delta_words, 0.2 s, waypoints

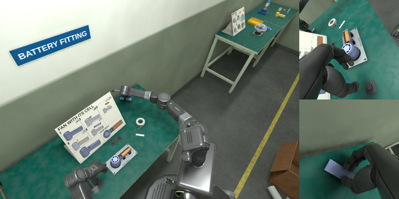R -124 1147 1034, 0 100 0, 6 0 100, 15, tips 15 33 124, 23 62 125, 6 64 125, -10 41 57, -22 41 51. L -199 1037 338, 0 100 0, -54 0 -84, 37, tips 15 -21 125, 24 -73 126, 6 -73 125, -10 -40 66, -22 -39 60. Base. Camera 1177, 6 74 67, 100 -8 0

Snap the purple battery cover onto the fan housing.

R up 7 tipaway 0 close 15t501506498i500499499m500496498r499502499l500500500 L right 0 ccw 1 close 1t500501500i500500500r500500500l500500500 B500500501
